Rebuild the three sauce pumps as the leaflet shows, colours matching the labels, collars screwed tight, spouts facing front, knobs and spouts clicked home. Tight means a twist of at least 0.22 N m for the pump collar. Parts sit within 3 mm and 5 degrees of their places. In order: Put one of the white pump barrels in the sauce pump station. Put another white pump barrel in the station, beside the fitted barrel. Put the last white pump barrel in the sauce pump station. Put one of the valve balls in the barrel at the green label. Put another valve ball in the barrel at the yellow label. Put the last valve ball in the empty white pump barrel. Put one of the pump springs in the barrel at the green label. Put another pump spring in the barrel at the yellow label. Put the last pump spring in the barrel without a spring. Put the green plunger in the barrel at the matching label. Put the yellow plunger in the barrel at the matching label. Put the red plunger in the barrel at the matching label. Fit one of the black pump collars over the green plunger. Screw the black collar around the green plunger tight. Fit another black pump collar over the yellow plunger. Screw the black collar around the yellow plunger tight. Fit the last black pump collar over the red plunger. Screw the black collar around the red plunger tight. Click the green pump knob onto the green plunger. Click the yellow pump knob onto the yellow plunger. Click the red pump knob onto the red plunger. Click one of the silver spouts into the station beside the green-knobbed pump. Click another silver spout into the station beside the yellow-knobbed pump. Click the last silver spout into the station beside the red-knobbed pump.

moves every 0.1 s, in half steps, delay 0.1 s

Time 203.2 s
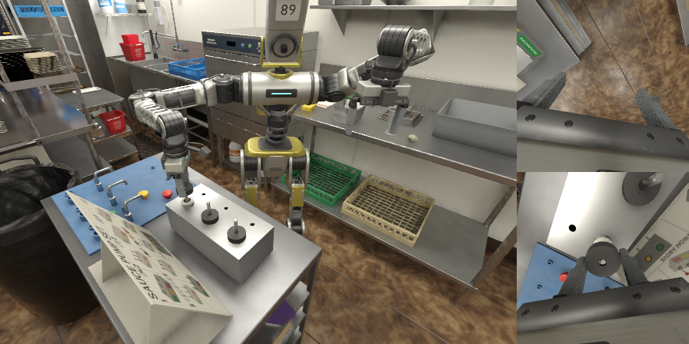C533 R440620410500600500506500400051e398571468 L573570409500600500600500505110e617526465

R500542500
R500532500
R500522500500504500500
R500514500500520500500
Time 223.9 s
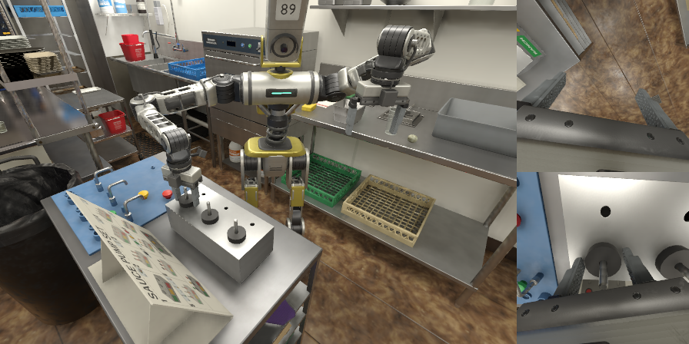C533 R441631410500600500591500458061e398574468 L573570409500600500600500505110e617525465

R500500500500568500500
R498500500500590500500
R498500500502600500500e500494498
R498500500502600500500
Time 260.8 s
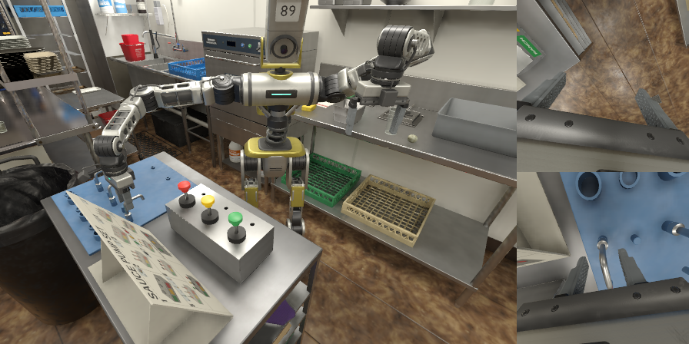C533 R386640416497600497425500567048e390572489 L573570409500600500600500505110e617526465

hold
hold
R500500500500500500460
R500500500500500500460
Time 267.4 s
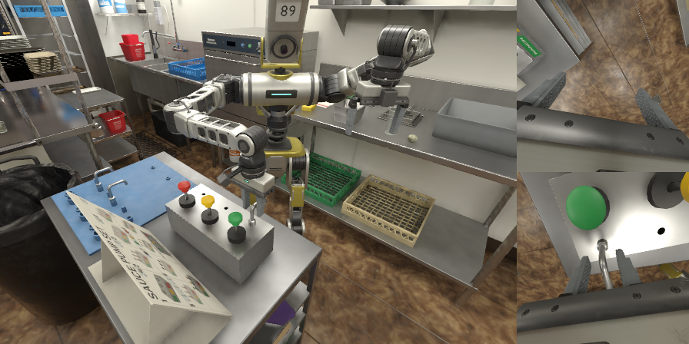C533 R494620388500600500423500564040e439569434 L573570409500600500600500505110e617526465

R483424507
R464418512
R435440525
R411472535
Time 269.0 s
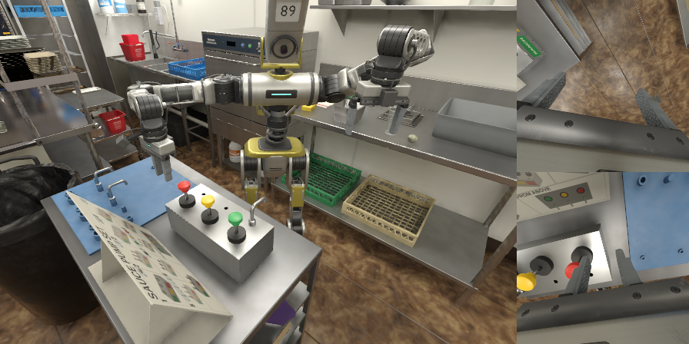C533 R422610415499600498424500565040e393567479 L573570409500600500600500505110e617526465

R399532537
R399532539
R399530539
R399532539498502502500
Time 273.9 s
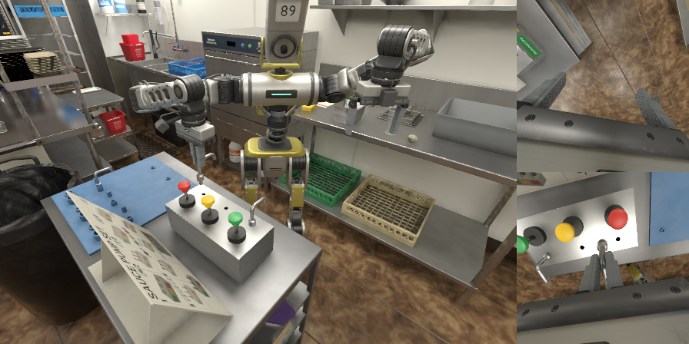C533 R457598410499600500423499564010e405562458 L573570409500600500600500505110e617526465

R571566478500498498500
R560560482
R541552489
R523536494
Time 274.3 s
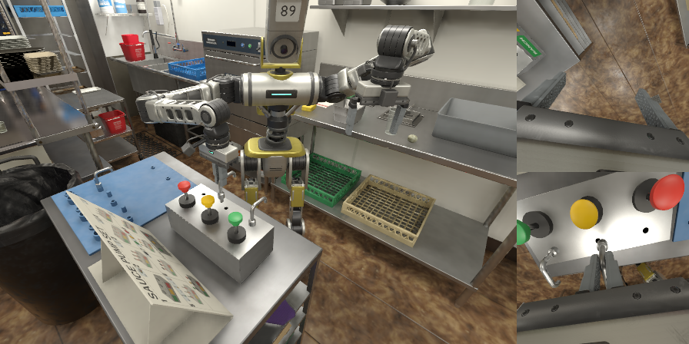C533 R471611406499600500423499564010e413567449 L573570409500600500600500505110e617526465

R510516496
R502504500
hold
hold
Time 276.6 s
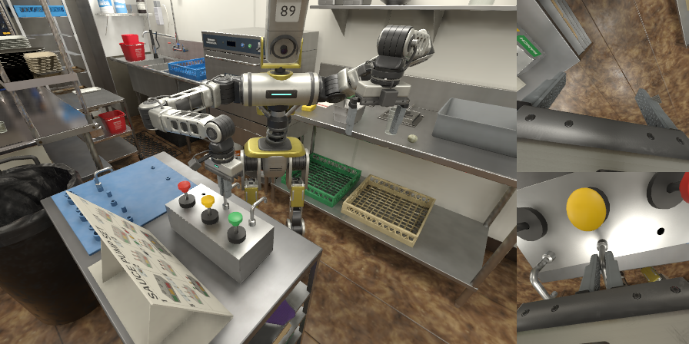C533 R473620405500600500423500564010e415571448 L573570409500600500600500505110e617526465

hold
R500500502500500500530
hold
hold
hold
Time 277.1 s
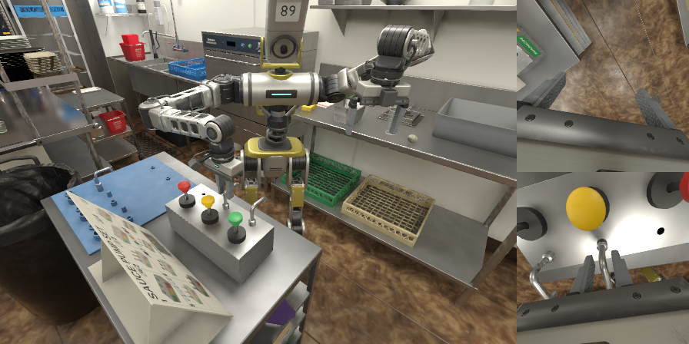C533 R473620405500600500423500564040e415571448 L573570409500600500600500505110e617526465

R500498500
R500476500
R500448500
R498422500
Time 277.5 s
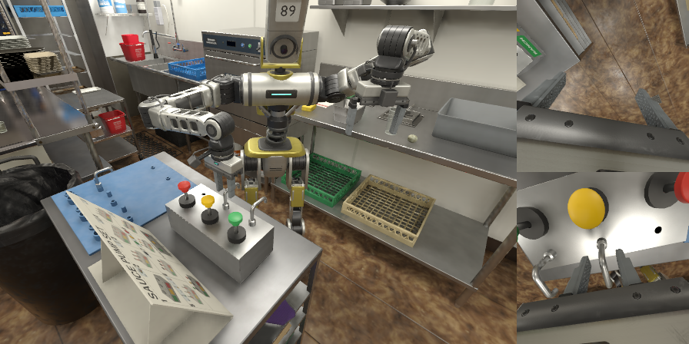C533 R473617406500600500423500564040e415571448 L573570409500600500600500505110e617526465

R490408504
R460438515
R424484531
R401514541
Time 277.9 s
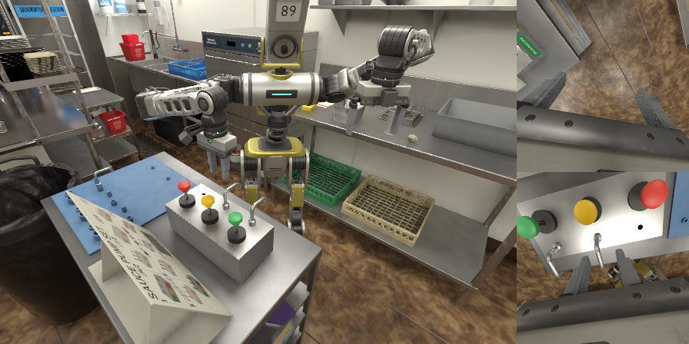C533 R467602408500600500423500564040e413565449 L573570409500600500600500505110e617526465

R398520542500502500500
R399520539498502502500
R399520541
R399520541
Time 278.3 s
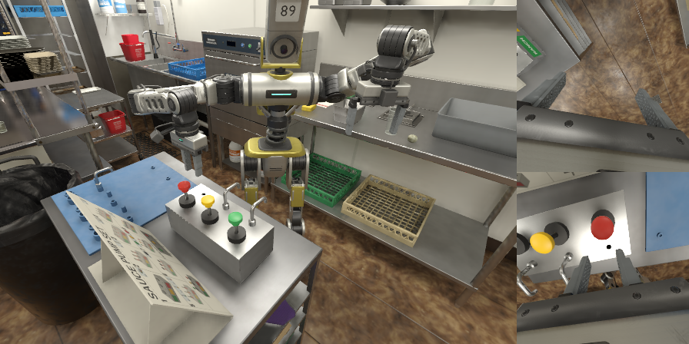C533 R445606416499600499423500564040e399567466 L573570409500600500600500505110e617526465

R399520541
R399520539
R399520541500502502500
R401520541
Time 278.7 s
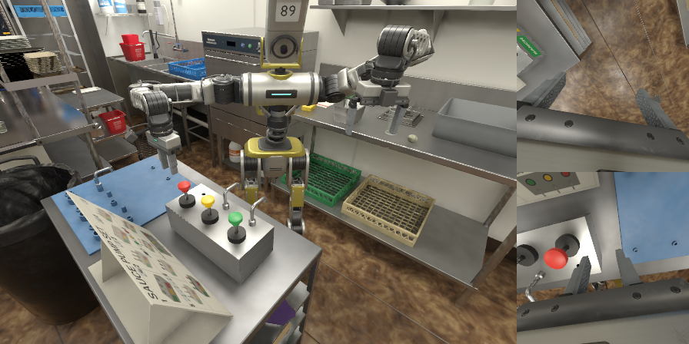C533 R424611425499600499424500564040e391568486 L573570409500600500600500505110e617526465

R401520541
R399522539
R399522539498502502500e497496567
R401522541e500500561
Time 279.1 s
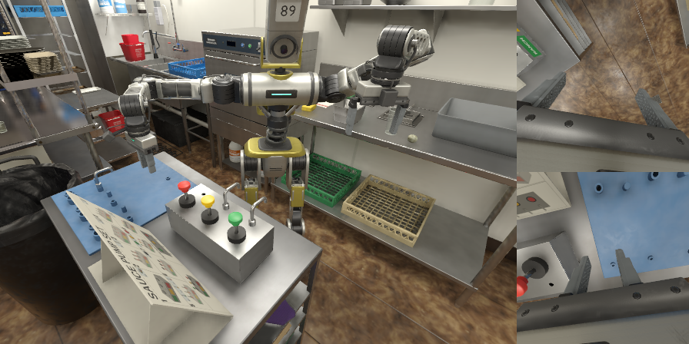C533 R402615434499600499424500565040e389566503 L573570409500600500600500505110e617526465

R401520541
R399522539
R399522541
R401522541498502502500
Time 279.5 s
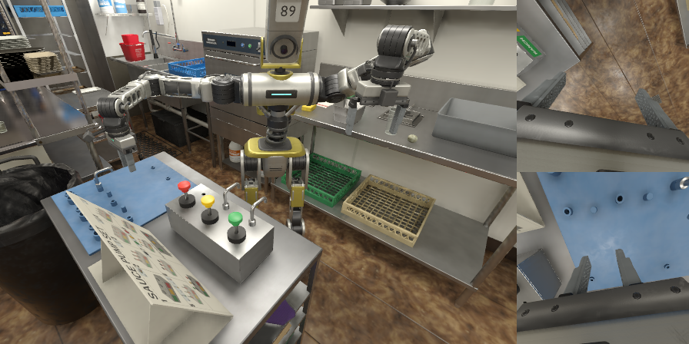C533 R381620442499600498425500566040e389566514 L573570409500600500600500505110e617526465

R401522541
R401522539e502504512
R399522539e500508500
R401522539
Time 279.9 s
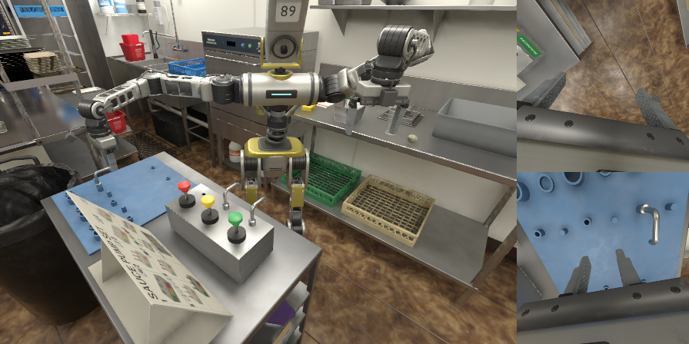C533 R360625451498600498425500566040e390565519 L573570409500600500600500505110e617526465

R403524541
R417528534498500502500
R433534525
R460536513500502502500
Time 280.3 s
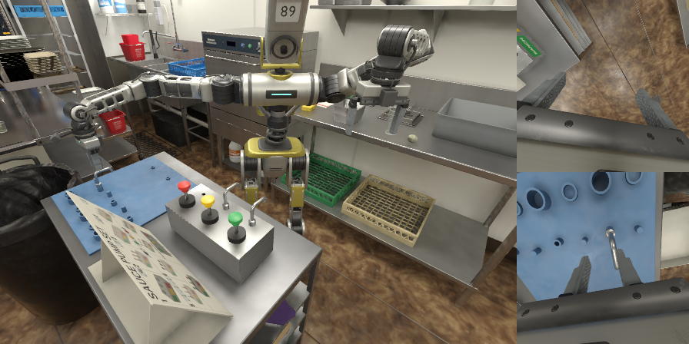C533 R340630459498600497425500566040e389566515 L573570409500600500600500505110e617526465

R485534505
R500530500
R502528500
R500524500
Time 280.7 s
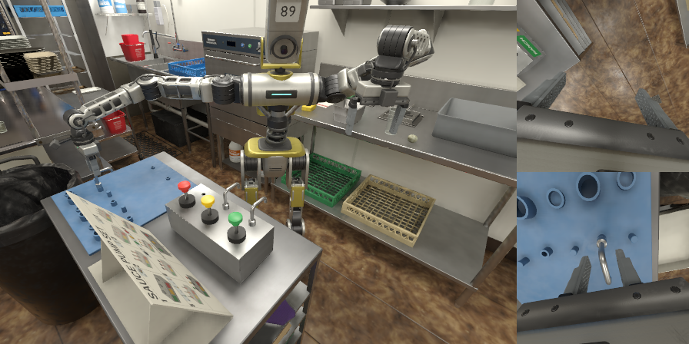C533 R337637460497600497426500567040e389567512 L573570409500600500600500505110e617526465

R500518498
R500510500
hold
hold
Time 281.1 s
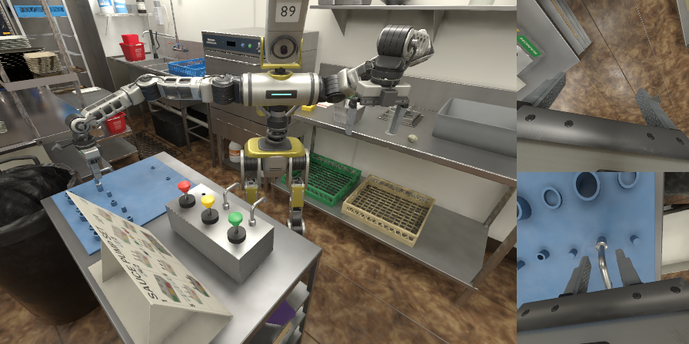C533 R337641460497600497426500567040e389567510 L573570409500600500600500505110e617526465

R500500500500500500460
hold
hold
hold
hold
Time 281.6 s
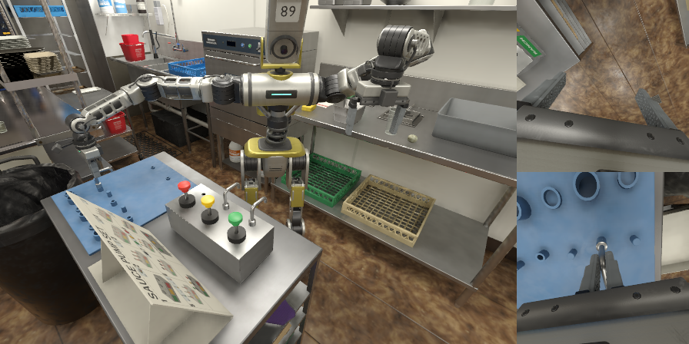C533 R337641460497600497426499567010e389567510 L573570409500600500600500505110e617526465

R502484498
R502460498
R511436496
R527420491e503496530
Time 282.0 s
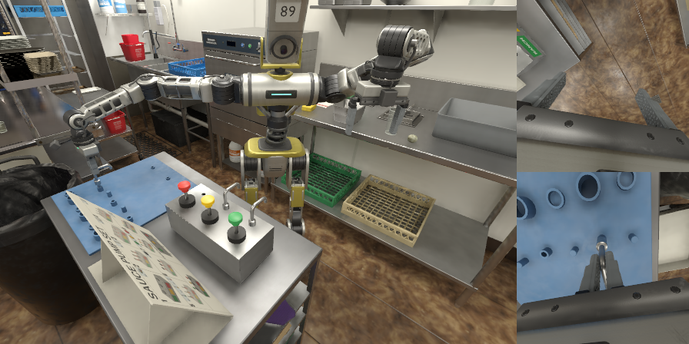C533 R337635460497600498426499567010e389567511 L573570409500600500600500505110e617526465

R552428483500498500500e506496534
R577448475e506498534
R594470470
R602484467502500498500
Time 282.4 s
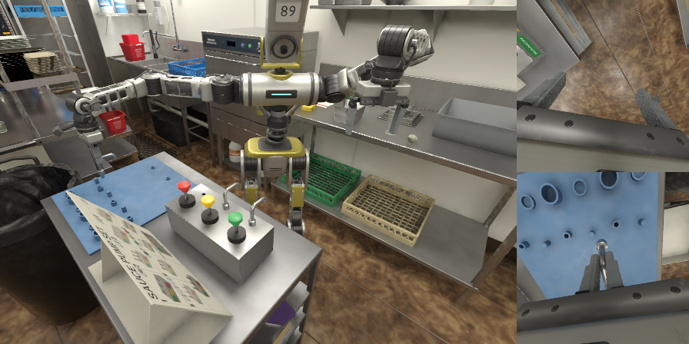C533 R350622456496600497425499566010e390566518 L573570409500600500600500505110e617526465

R604492466
R604492466
R604492466502498498500e498502490
R604492466e495510481
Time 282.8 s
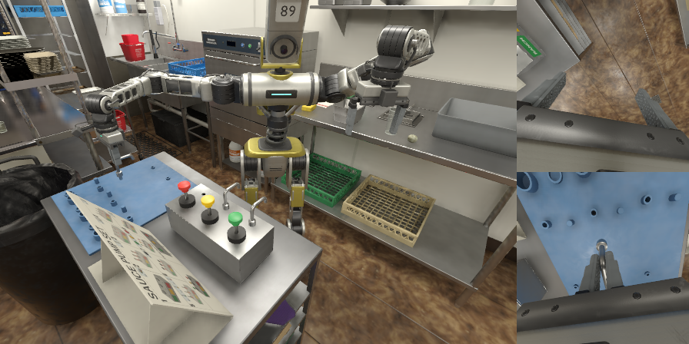C533 R372619449497600498425499566010e390565521 L573570409500600500600500505110e617526465

R604492466
R604490466502500498500
R604492468
R602490467502498498500
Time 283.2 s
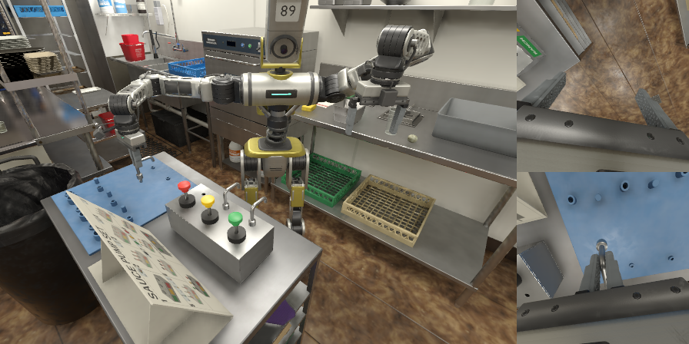C533 R394617442497600499425498566010e389566515 L573570409500600500600500505110e617526465

R602490465
R602490467
R602490467502498498500
R602490467
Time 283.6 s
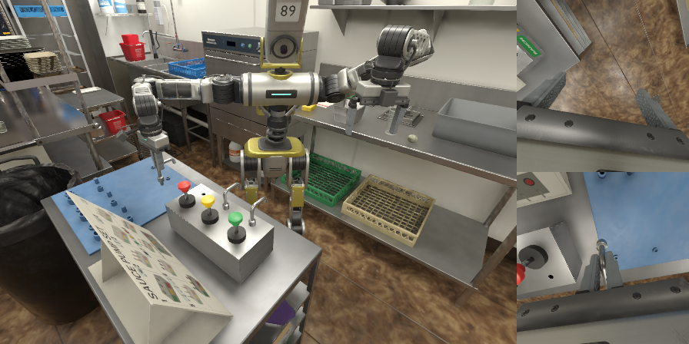C533 R416615435498600500424498565010e389567503 L573570409500600500600500505110e617526465

R602490467
R602492467
R598494467
R592496470502500498500e530500414
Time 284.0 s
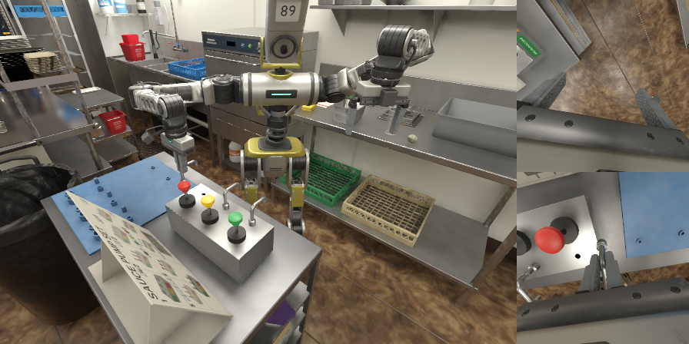C533 R438613428498600501423498564010e391568484 L573570409500600500600500505110e617526465

R573502475e527496434
R548510484
R525512494
R508506499500498500500
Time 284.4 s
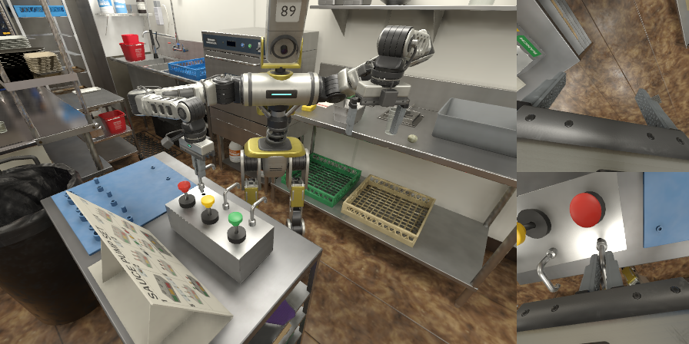C533 R451614423499600501423498564010e397569470 L573570409500600500600500505110e617526465

hold
hold
R500512500
R500522500
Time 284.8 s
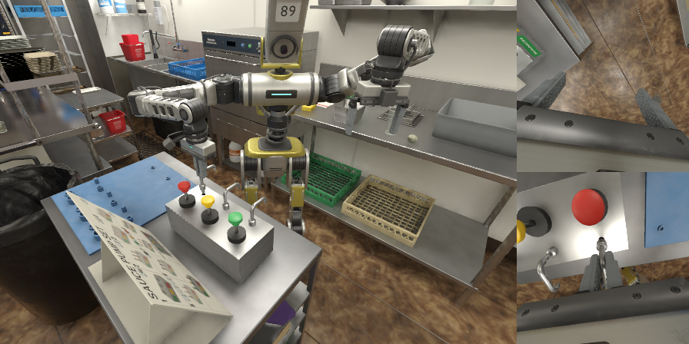C533 R452615423499600501423498564010e398569469 L573570409500600500600500505110e617526465

R500528500502500500500
R500530500
R500528500
R500522500
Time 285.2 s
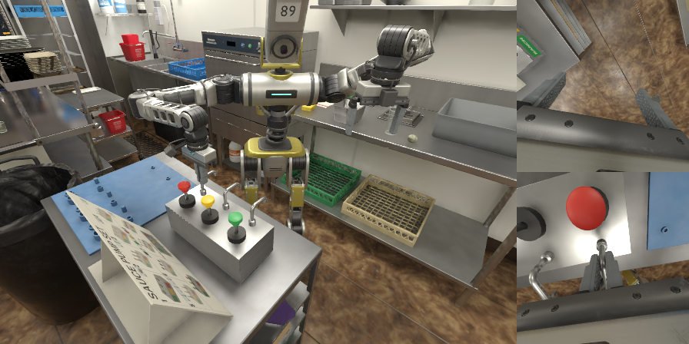C533 R452620423499600502423498564010e398571469 L573570409500600500600500505110e617526465

R498522500
R498524500
hold
hold
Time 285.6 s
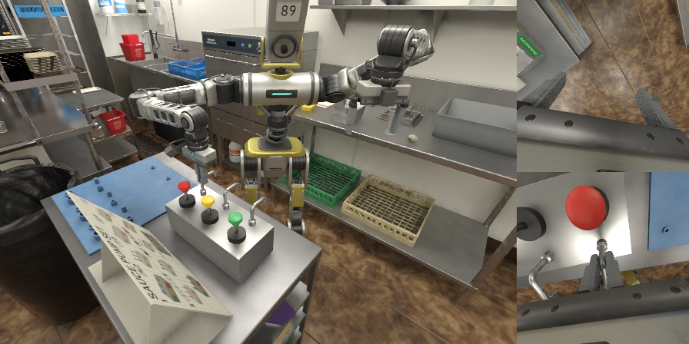C533 R452621423499600501423498564011e398571469 L573570410500600500600500505110e617526465

R498508500
R500496500
R500494500
hold
hold
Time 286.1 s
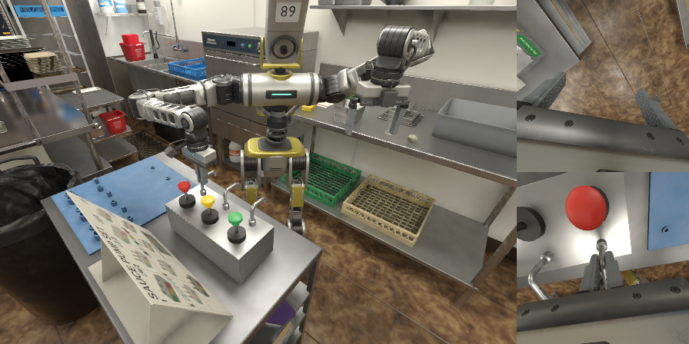C533 R452621423499600502423498564010e398571469 L573570409500600500600500505110e617526465

hold
R500500500
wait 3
R500500500500500500540
hold
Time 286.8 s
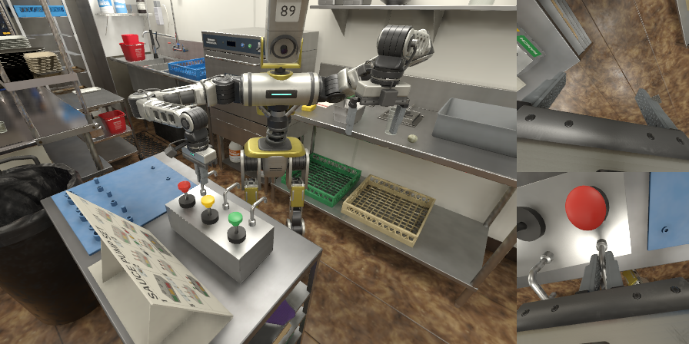C533 R452621423499600502423498564010e398571469 L573570409500600500600500505110e617526465

hold
hold
R500498500
R500478500
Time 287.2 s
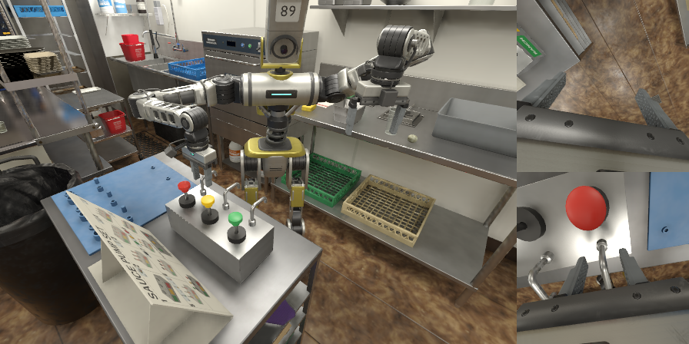C533 R452621423499600502423498564050e398571469 L573570409500600500600500505110e617526465

R500450500
R492424503
R482412511
R458422525
